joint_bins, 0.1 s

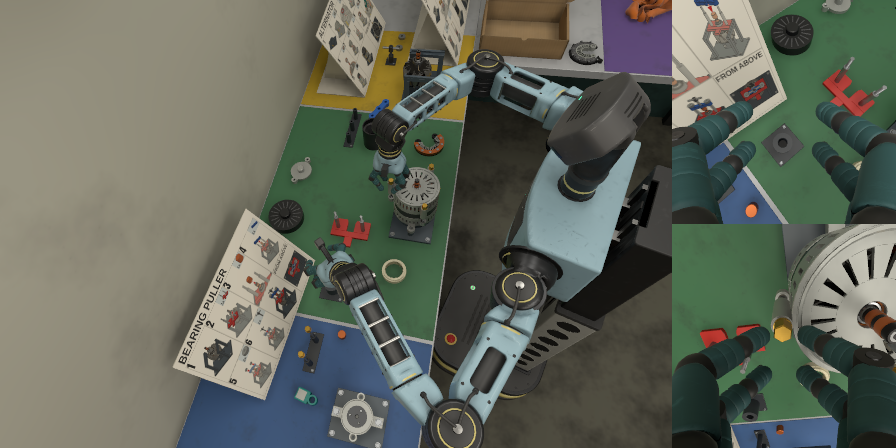R joints 89 20 -84 90 -88 91 61, 466 -9 179, -2 8 -100, -99 -16 1, 20, tips 18 -18 131, 19 18 131, -19 18 131, -19 -18 131. L joints 81 91 -76 126 -95 53 -77, 494 299 236, 61 -28 -74, -42 -91 0, 47, tips 19 32 131, 19 -32 131, -19 -32 131, -19 32 131. Torso joints 707. Base. Camera 168 585 1198, 32 -36 -88, -87 -48 -12

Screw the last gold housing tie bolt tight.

128 128 128 128 130 131 86 46 128 128 128 128 128 128 128 128 128 128 128 128 128 128 128 128 128 128 128 108 128 128 128 128 128 128 128 128 128 128 128 128 128 128 128 128
